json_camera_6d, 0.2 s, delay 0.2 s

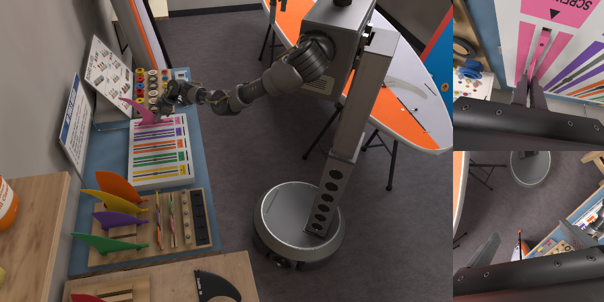R 208 -553 1335, 1 69 73, -46 65 -60, 110. L -341 -156 1590, -59 63 51, 17 71 -68, 7. Base. Camera 1105, -1 -68 -73
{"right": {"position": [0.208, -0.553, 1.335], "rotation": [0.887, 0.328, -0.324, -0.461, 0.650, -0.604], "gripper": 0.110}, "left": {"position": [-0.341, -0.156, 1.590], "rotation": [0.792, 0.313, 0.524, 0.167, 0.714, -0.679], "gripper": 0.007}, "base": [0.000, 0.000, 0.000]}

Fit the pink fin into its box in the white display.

{"right": {"position": [0.208, -0.553, 1.335], "rotation": [0.887, 0.328, -0.324, -0.461, 0.650, -0.604], "gripper": 0.110}, "left": {"position": [-0.341, -0.154, 1.593], "rotation": [0.772, 0.337, 0.540, 0.159, 0.719, -0.676], "gripper": 0.000}, "base": [0.000, 0.000, 0.000]}
